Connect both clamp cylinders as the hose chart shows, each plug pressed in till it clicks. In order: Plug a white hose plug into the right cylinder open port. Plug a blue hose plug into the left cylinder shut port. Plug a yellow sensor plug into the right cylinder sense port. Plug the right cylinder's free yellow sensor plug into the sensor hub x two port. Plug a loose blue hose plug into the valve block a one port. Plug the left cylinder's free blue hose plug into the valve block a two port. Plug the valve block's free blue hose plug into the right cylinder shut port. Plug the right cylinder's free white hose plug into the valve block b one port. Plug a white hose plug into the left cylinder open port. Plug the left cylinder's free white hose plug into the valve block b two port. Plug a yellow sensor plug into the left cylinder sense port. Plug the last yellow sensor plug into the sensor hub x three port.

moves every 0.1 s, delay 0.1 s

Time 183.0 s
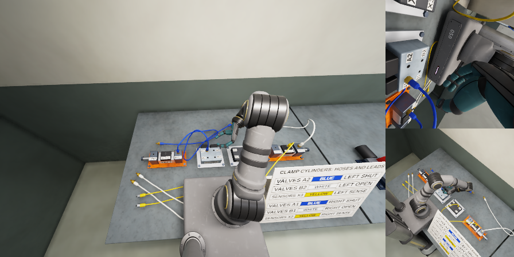C555 R533640326410542491517515403024t513521604i520558605m505558605e546563301

R496489520514469473500
R496489519514469473500
R495489519514469473500
R494489518514468473500
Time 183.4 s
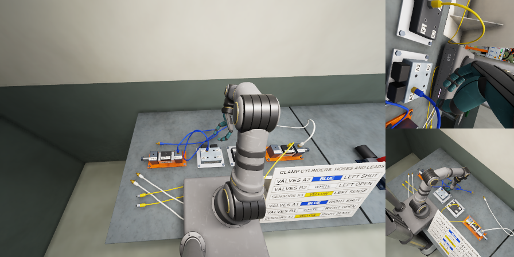C555 R532637333438572470559518421024t513521604i520558605m505558605e538560298

R490490519515467475500
R485491519516466478500
R477492520517464484500
R469492521518463489500
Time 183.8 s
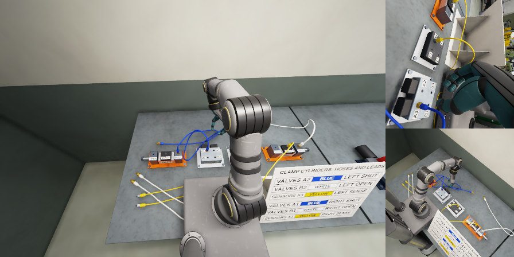C555 R530634339473590467587509451024t513521604i520558605m505558605e531558294

R462493521518461495500
R456494521517460500500
R453494521516460503500
R452494521516460505500
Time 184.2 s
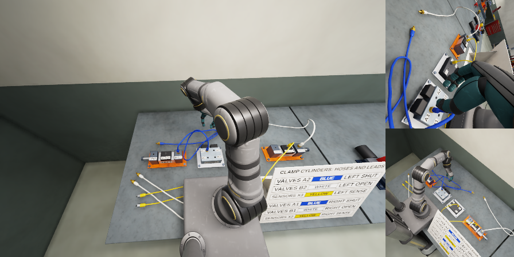C555 R518633346490597478599509495024t513521604i520558605m505558605e526556289

R452494521516460505500
R451495521516459505500
R452495521516459505500
R452495520515459506500
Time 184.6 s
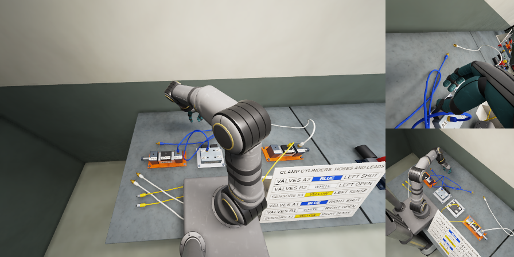C555 R502631353493599491591510541024t513521604i520558605m505558605e524554284

R452497517515459506500
R451501513515459506500
R447510501515459505500
R445520488514460505500
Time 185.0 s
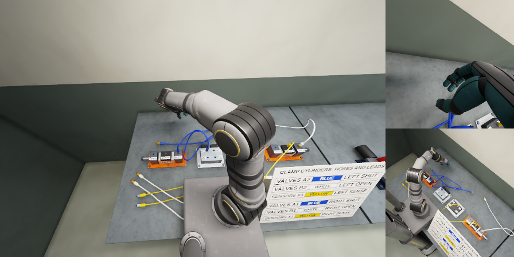C555 R486630359488599504562505578024t513521604i520558605m505558605e524553280

R444531471511462504500
R446540459509466503500
R450549453507470503500
R456554455505474502500
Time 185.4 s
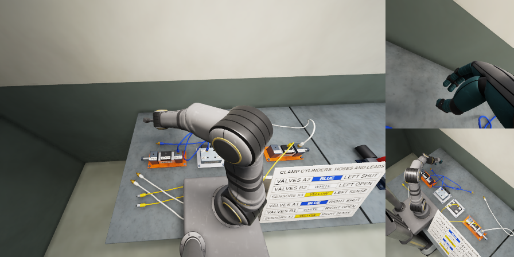C555 R468640351482598510525494597024t513521604i520558605m505558605e523552278

R469555468503482502500
R482550482
R493535494e482513515
hold
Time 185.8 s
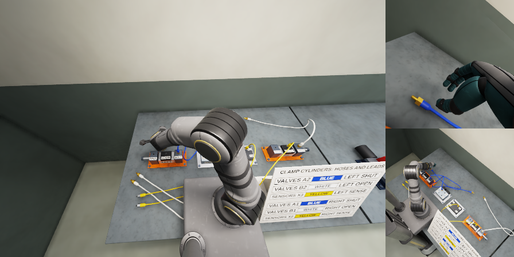C555 R457657341478597510506491599024t513521604i520558605m505558605e514556280

hold
R501501500
hold
hold
R499506502
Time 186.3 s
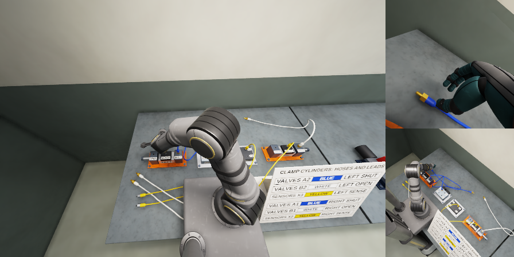C555 R457660340478597510506491599024t513521604i520558605m505558605e512558283

R496514503500499500500
R493523503
R492528503500498500500
R493527502
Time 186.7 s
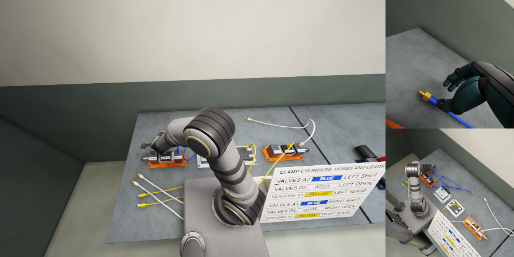C555 R456664341478597510505491599024t513521604i520558605m505558605e509560285

R496523502
R498517501
R500512501
R500507500
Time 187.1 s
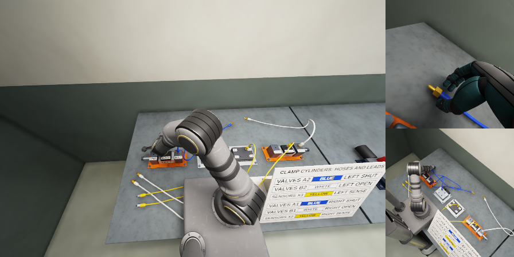C555 R454672342478597510504491600024t513521604i520558605m505558605e505565288

hold
R501503500
hold
R501503501t500499501
hold
Rt500503501i500495500m500495500
Rt500504500
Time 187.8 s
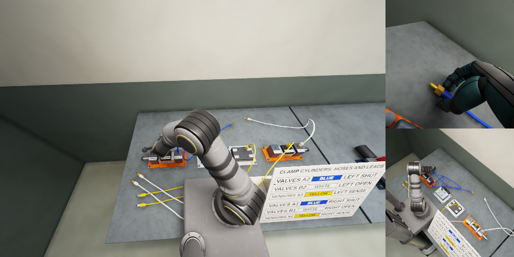C555 R454673342478597510504491600023t513522604i520558605m505558605e504566289

Rt500505500i500495500m500495500
Rt500506500i500494500m500495500
Ri500495500m500495500
Rt499506500i500494500m500495500
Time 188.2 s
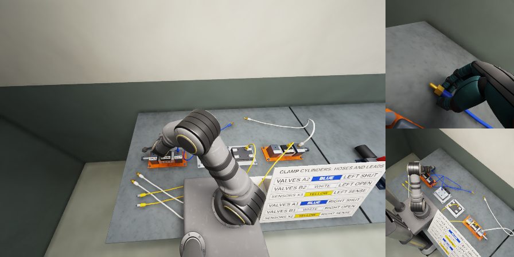C555 R454673342478597509504491600015t513525605i520552606m505552605e504566289

Rt499501500i500499500m500494500
Rt500510497i499495498m500496498
Rt501519493i499492497m499493496
Rt502527489i498489495m499491494
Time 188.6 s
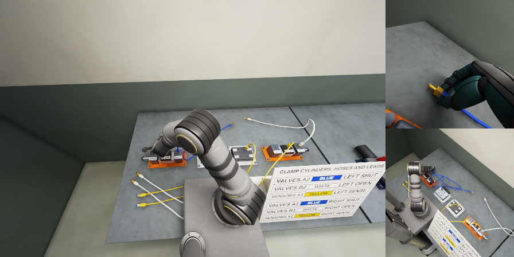C555 R454673342478597509504491600011t513525605i520549606m506548606e504566289

Rt502525490
Ri498488496m499490495
Ri498488496
hold
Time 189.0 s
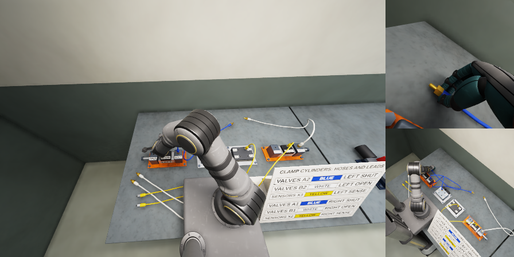C555 R454673342478597510504491600008t513528605i520549605m505548605e504566289

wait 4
R501502501
R501498501
R501492501
R501485501
R505481505499504500500t502521492i498490496m500491496
